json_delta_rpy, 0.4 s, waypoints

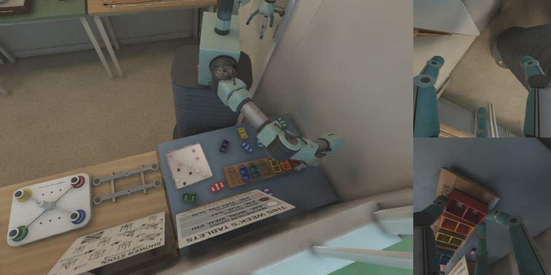R 494 -459 49, -10 -10 -99, 30 -95 7, 54, tips 0 -75 147, 14 6 147, -13 6 147. L 273 303 295, 0 0 -100, 0 -100 0, 142, tips 0 82 147, 71 -41 147, -71 -41 147. Base. Camera -43 -817 959, 4 47 -88, 100 5 7

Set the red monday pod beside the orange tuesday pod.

{"right": {"position": {"x": 1.1, "y": 0.6, "z": -6.2}, "rotation": {"roll": 0.6, "pitch": 2.4, "yaw": -0.1}, "grip": 0.28, "thumb": {"thumb_x": 0.0, "thumb_y": 21.5, "thumb_z": 3.9}, "index": {"index_x": -1.3, "index_y": -11.9, "index_z": -3.5}, "middle": {"middle_x": 3.0, "middle_y": -13.8, "middle_z": -5.0}}, "left": {"position": {"x": -0.1, "y": 0.1, "z": 0.0}}, "base": {"forward": -0.1, "left": 0.0, "turn_left": 0.0}}
